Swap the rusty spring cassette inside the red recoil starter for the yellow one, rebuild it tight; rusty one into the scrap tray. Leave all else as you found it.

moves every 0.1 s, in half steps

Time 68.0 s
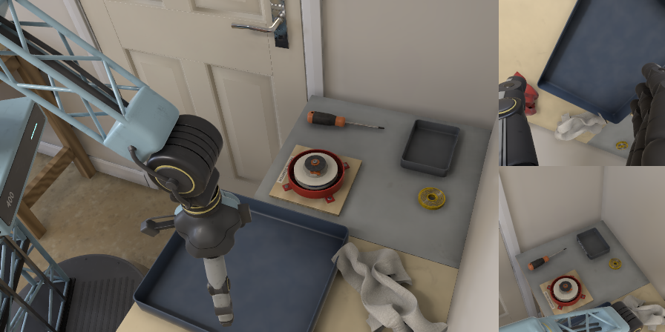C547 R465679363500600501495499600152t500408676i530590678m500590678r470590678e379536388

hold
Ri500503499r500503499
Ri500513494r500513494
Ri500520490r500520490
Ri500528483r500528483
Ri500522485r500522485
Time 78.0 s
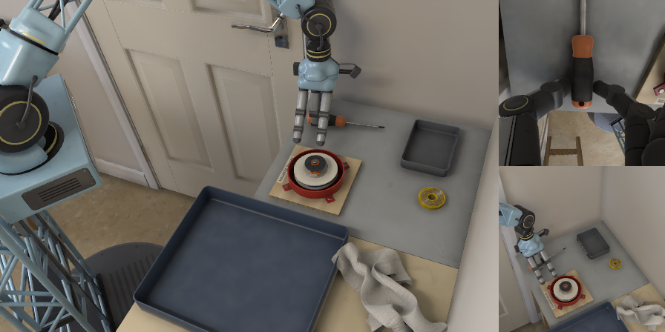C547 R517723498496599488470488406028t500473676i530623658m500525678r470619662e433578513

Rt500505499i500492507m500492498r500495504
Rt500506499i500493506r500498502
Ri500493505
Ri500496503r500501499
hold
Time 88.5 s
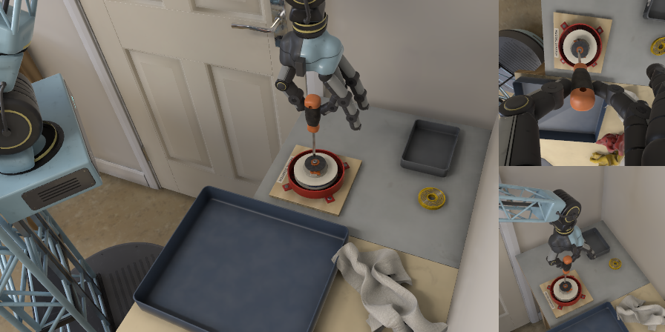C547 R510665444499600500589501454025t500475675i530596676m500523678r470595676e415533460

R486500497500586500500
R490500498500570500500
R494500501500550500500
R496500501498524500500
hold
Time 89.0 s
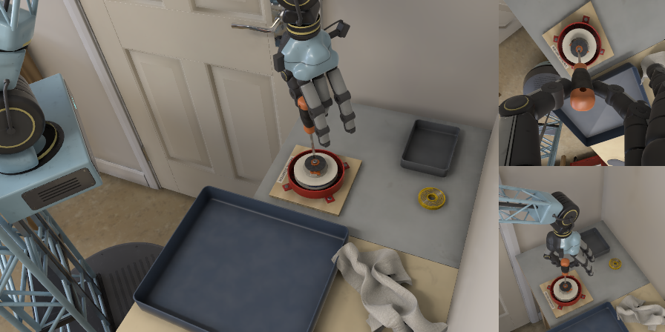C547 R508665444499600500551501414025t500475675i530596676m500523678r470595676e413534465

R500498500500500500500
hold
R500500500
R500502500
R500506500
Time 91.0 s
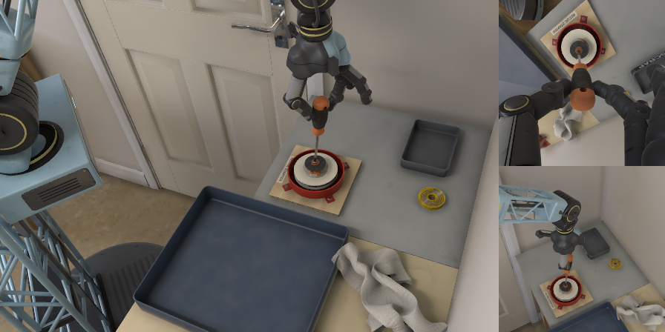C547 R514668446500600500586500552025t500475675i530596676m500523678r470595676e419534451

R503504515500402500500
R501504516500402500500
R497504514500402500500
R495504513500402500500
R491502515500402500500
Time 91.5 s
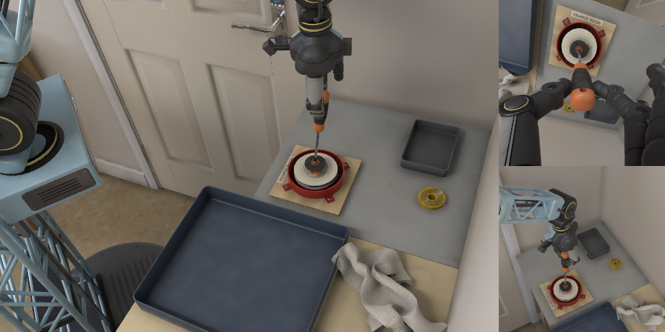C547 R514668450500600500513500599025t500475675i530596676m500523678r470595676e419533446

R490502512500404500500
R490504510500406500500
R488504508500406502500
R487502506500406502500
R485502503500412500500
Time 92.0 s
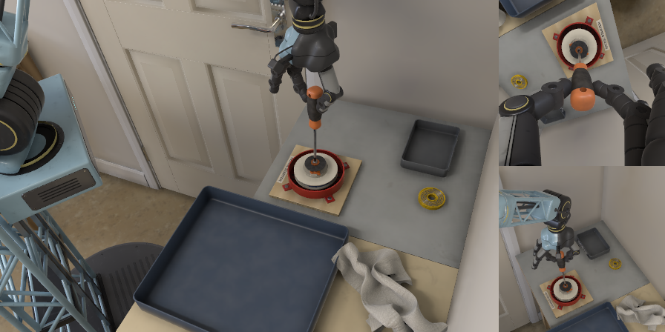C547 R511668452500600500432500574025t500475675i530596676m500523678r470595676e417532439

R487504502500424500500
R490502500500442500500
R496502499500470500500
hold
hold
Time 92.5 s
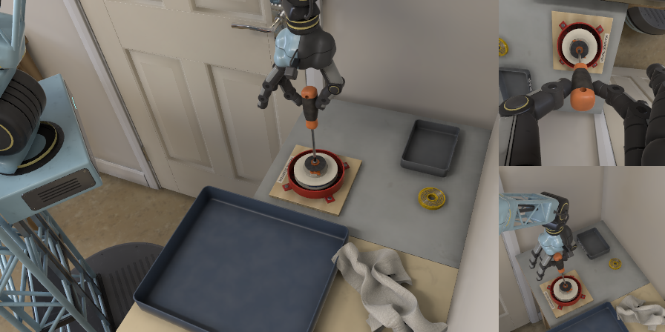C547 R509668453501600500408501540025t500475675i530596676m500523678r470595676e416532435

R500498500
R500492500500508500500
R506488501500536500500
R510488500500564500500
R513494498500582500500
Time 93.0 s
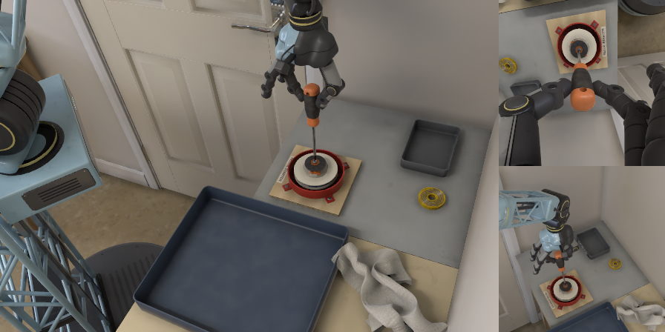C547 R510666453500600500426500567025t500475675i530596676m500523678r470595676e416532437

R515498497500590500500
R513498494500592500500e506504532
R512498492500592500500
R510498490500592500500
R507500487500594500500
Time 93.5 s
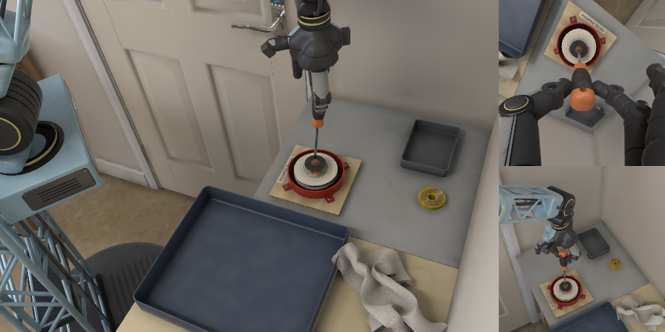C547 R514666450500600500502500600025t500475675i530596676m500523678r470595676e418533444

R505500487498594500500
R503500486498594498500
R501498486500594498500
R499498484500594500500
R497498485500594500500
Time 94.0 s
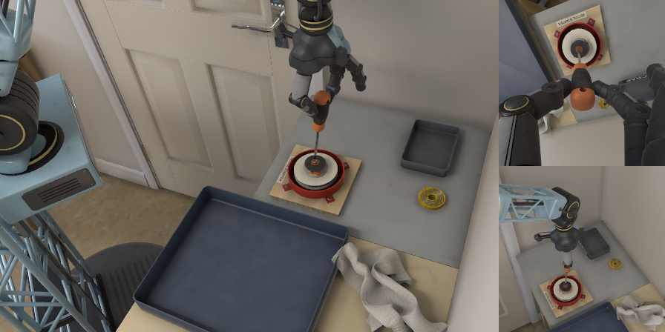C547 R514666446500600500578501562025t500475675i530596676m500523678r470595676e418533450

R494500489500594500500
R490498488500594500500
R488498490500594500500
R487500493500594500500
R487498495500594500500e492500533
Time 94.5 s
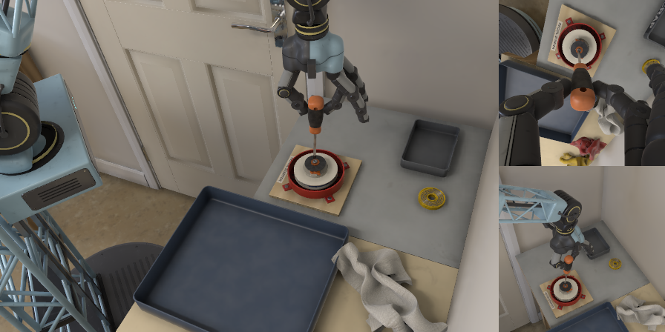C547 R511666444499600500598501479025t500475675i530596676m500523678r470595676e416533455

R486498497500594500500
R486500499498594500500
R486500501498592500500
R487498504500590500500
R486498508500590500500
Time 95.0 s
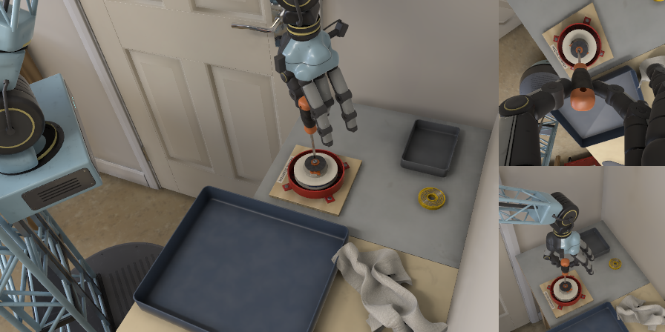C547 R508666444500600501548501412025t500475675i530596676m500523678r470595676e414534464

R488500508500590500500
R490500510500592500500
R492498511500592500500
R493498513500590500500
R495500513498582500500
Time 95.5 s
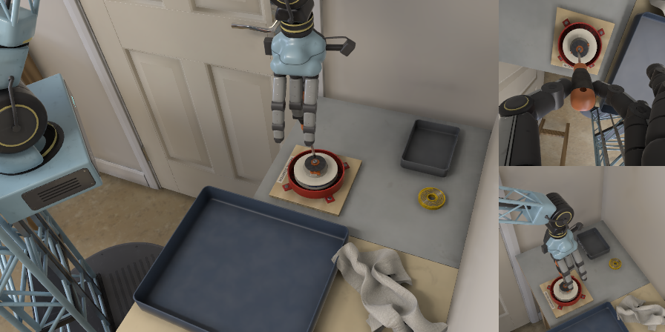C547 R506666447500600501467501406025t500475675i530596676m500523678r470595676e412535473

R498500510498570500500e498516542
R501500506500546500500e500512531
hold
R500500500500504500500
hold
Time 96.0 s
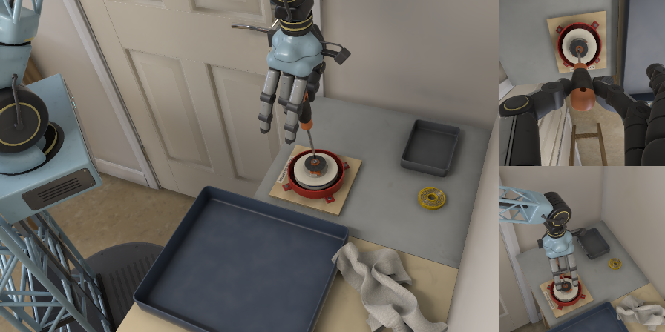C547 R505666449500600501442501419025t500475675i530596676m500523678r470595676e411537480

R500498500
hold
hold
R498502500
R498504500
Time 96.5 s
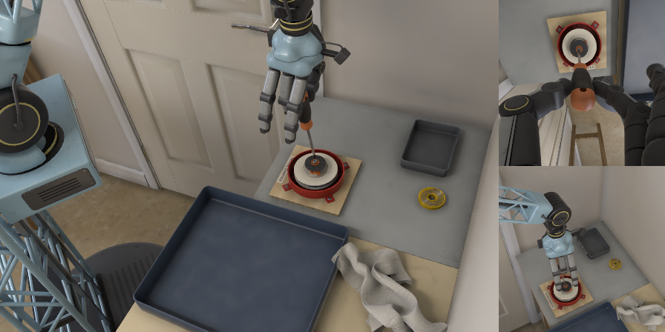C547 R505666449500600501442501419025t500475675i530596676m500523678r470595676e411537480

R500508498
R500510498
R500512498500494500500
R498510498500486500500
R499506494500468500500
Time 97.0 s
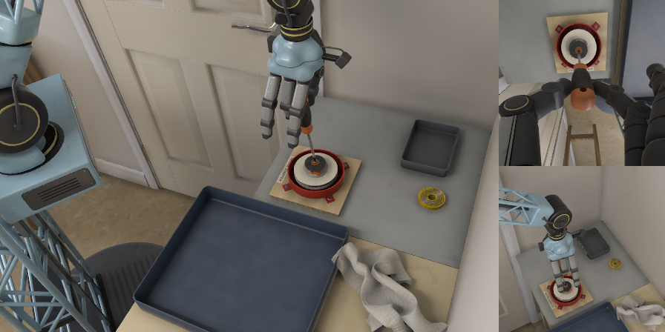C547 R505668448500600501448501415025t500475675i530596676m500523678r470595676e413538479

R501504492500448500500
R504504489500432500500
R504504489500422500500
R506504489500414500500
R508504489500408500500
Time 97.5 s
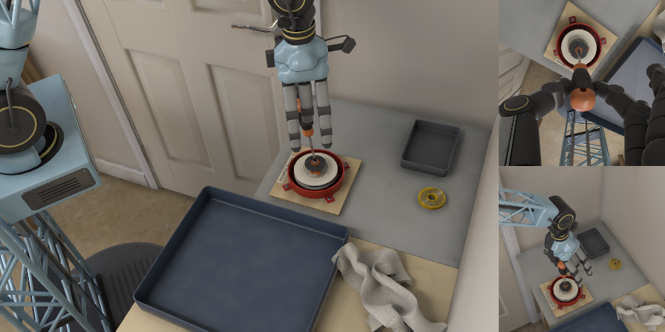C547 R507668445500600501514501401025t500475675i530596676m500523678r470595676e414535470

R512504490500406502500
R513504494500406502500
R515504497500406500500
R515504497500406500500
R514504499500406500500
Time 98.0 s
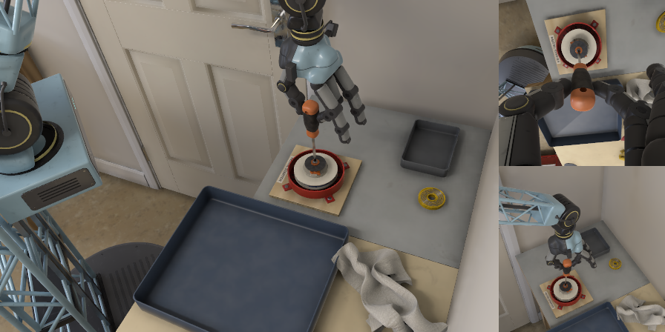C547 R510668443499600500584500446025t500475675i530596676m500523678r470595676e416534460

R514504503500406500500e511502476
R513504505500406500500e510502478
R513504508500404500500e511502476
R512504510500402500500
R510504512500402500500
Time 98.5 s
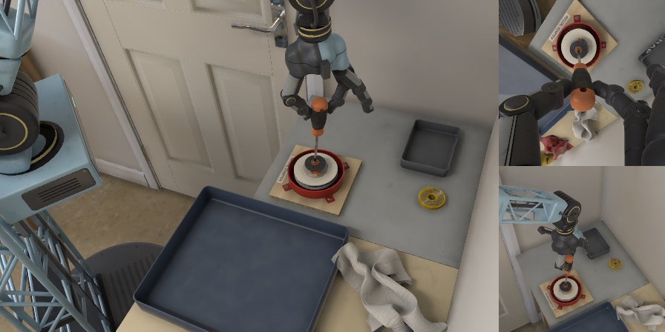C547 R513668445500600500595500530025t500475675i530596676m500523678r470595676e418534453

R508504514500402500500
R505504515500402500500
R503504517500402500500
R499504516500400502500
R497504516500402502500
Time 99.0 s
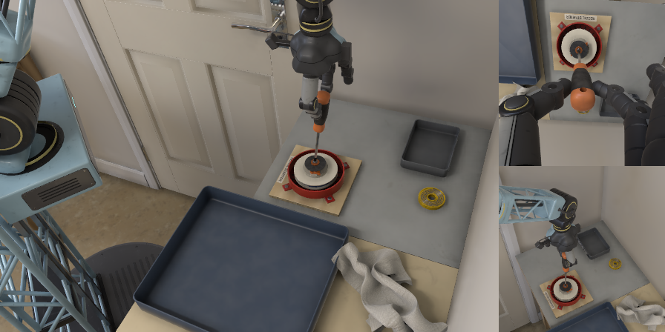C547 R514668449500600499535501594025t500475675i530596676m500523678r470595676e419534446

R493504513500404500500
R492504513500406500500
R490504510500406500500
R490504510502406500500
R486504508502406500500
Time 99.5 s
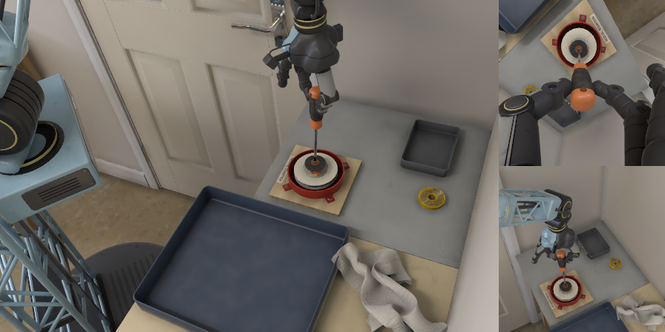C547 R512668452501600500451500587025t500475675i530596676m500523678r470595676e418532440

R485504503500406500500e495496481
R485504503500412502500
R487504504500426502500
R492504499500448500500
R494504497500474500500
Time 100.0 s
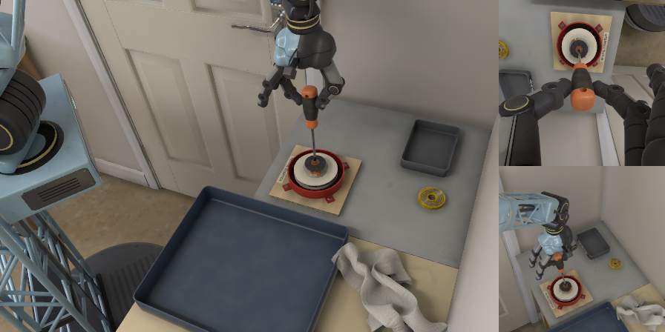C547 R509668453501600500409501540025t500475675i530596676m500523678r470595676e416531435

R498504500
hold
hold
R498498500
R500494500500508500500
R504490501500534500500
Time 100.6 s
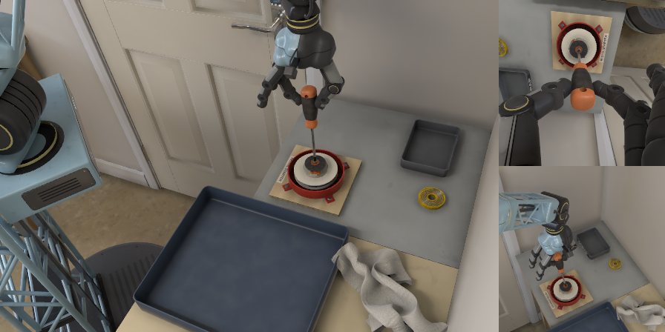C547 R509668453501600500409501541025t500475675i530596676m500523678r470595676e416531435

R510488500500562500500
R514492499500580500500
R515496497500588500500
R513498494500590500500
R512500492500592500500
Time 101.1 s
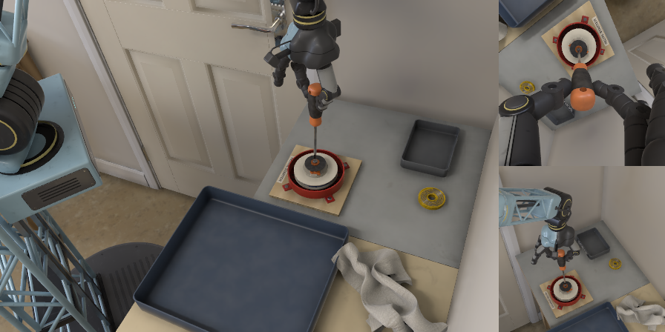C547 R512666452500600500458500591025t500475675i530596676m500523678r470595676e417532440

R510500490500594500500
R508498487500596500500
R507498487498594500500
R505500485498594500500
R501500486500594498500
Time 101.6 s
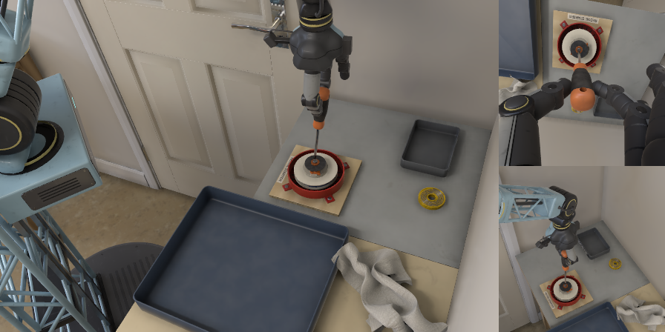C547 R514666449500600499543501590025t500475675i530596676m500523678r470595676e418533446

R499498486500594498500
R495498485500594500500
R494500487500594500500
R492500488500596500500
R488498490500596500500
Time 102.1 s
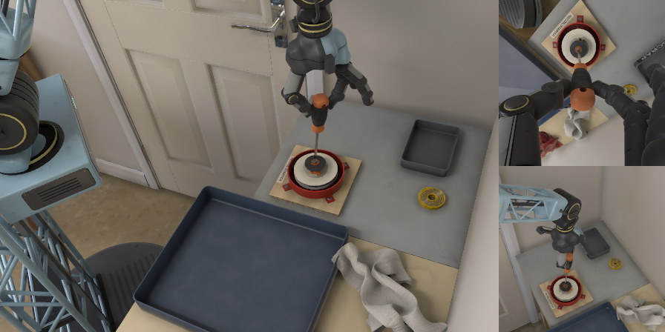C547 R513666445500600500597500524025t500475675i530596676m500523678r470595676e417533452

R487498492500594500500e492502531
R487498493500594500500
R486498497498594500500
R484498497498594500500
R486500501500592500500
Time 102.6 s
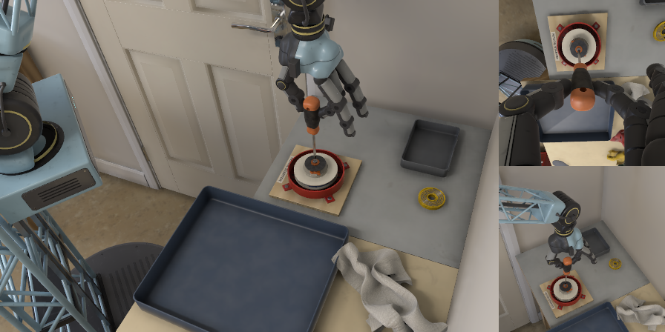C547 R510666444500600500580500440025t500475675i530596676m500523678r470595676e415533459

R487500504500592500500
R487498506500590500500
R488498508500590500500
R488500510500590500500
R492500513500592500500
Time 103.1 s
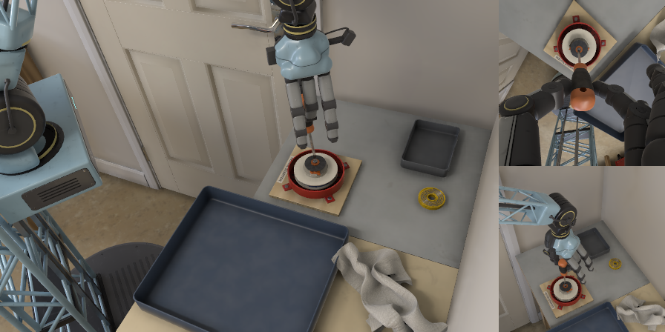C547 R506666445500600501508501400025t500475675i530596676m500523678r470595676e412534467

R493498513500592500500
R496498511498582500500
R498500510498570500500
R500500508500546500500
R500500502500520500500
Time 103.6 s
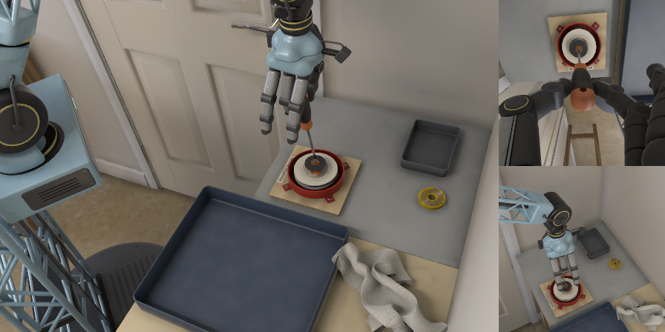C547 R505666448500600501443501418025t500475675i530596676m500523678r470595676e411536476

hold
hold
hold
R500500500
R500502502
R500508502
